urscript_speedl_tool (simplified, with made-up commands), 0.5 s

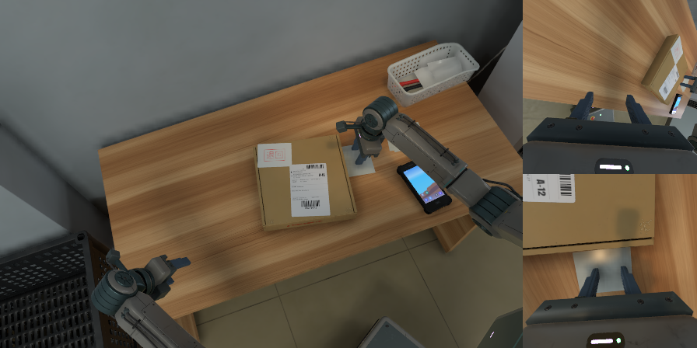R 186 1140 632, -17 98 -2, -12 0 99, 39. L -301 1017 259, 34 85 40, 69 -52 51, 60. Camera 1904, -8 89 45, 100 9 0

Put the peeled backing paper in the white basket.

right: speedl(in_tool([-0.010, -0.125, -0.002, 0.02, 0.00, -0.10]), a=5)
right: rq_move(164)
left: speedl(in_tool([0.000, 0.000, 0.000, 0.00, 0.00, 0.00]), a=5)
left: rq_move(116)
